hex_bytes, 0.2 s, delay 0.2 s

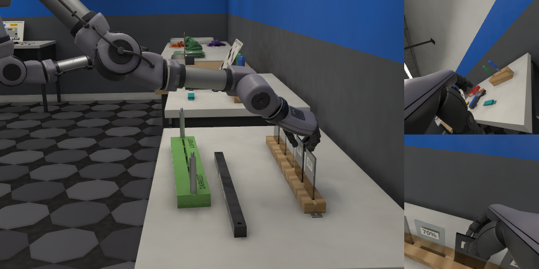R 247 353 1131, 13 87 47, 99 -14 -1, 10, tips 15 36 125, 22 61 125, 5 60 125, -12 59 122, -31 59 110. L -242 245 1790, 33 80 51, -62 59 -52, 96, tips 15 12 123, 26 -105 124, 5 -106 125, -16 -106 122, -40 -102 103. Base. Camera 472, 0 28 96, 100 2 0

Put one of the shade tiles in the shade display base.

7FE7FD807800800800FFF8008007FC7FD7D98018007D88018027EA8008008017FB800800800800800800000800800800800800800800800800800800800800800800800800800
